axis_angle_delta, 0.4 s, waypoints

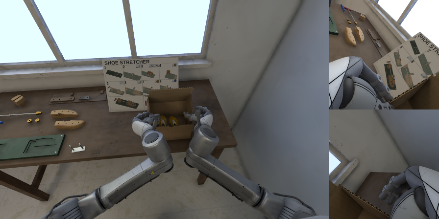R 604 -194 180, 81 40 -43, 34 -92 -20, 53, tips 13 16 134, 25 85 136, 7 85 135, -11 86 131. L 604 7 178, 81 -39 -44, -34 -92 19, 0, tips 17 -41 135, 24 -57 135, 6 -57 136, -11 -56 131. Base. Head -7 49. Camera 131 -10 755, 65 -8 -75, -12 -99 0

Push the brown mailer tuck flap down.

right position: -2.4 -1.5 1.7; rotation: -0.02 1.00 0.00 6.2; gripper: 5.3; thumb: 0.0 0.0 0.0; index: 0.0 0.0 0.0; middle: 0.0 0.0 0.0; ring: 0.0 -0.1 0.0
left position: 0.1 -0.1 -0.1; rotation: -0.77 0.41 -0.49 0.4; thumb: 0.1 -1.8 -0.6; index: 0.0 0.3 -0.1; middle: 0.0 0.5 -0.2; ring: 0.0 0.2 -0.1
base: 0.0 0.0 0.0
